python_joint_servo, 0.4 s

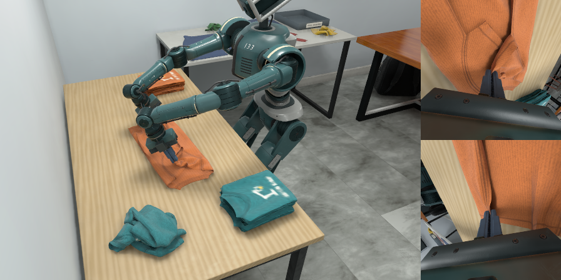R joints 78 2 -91 37 -80 110 -62, 487 -81 809, -56 -9 -83, 82 13 -56, 2. L joints 91 25 -115 56 -71 95 -79, 517 249 820, -39 13 -91, -87 27 41, 2. Torso joints 332. Base. Camera 747 1249 1619, -29 -77 -57, -93 36 0
right.servo_j([1.353, 0.035, -1.593, 0.650, -1.404, 1.913, -1.074])
right.gripper.move(0.002)
left.servo_j([1.590, 0.428, -2.007, 0.979, -1.234, 1.650, -1.379])
left.gripper.move(0.002)
torso.move(0.332)
base.move(0.000, 0.000, 0.000)

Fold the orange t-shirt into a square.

right.servo_j([1.366, -0.022, -1.604, 0.528, -1.428, 1.902, -1.153])
right.gripper.move(0.000)
left.servo_j([1.567, 0.394, -1.989, 0.860, -1.227, 1.642, -1.414])
left.gripper.move(0.000)
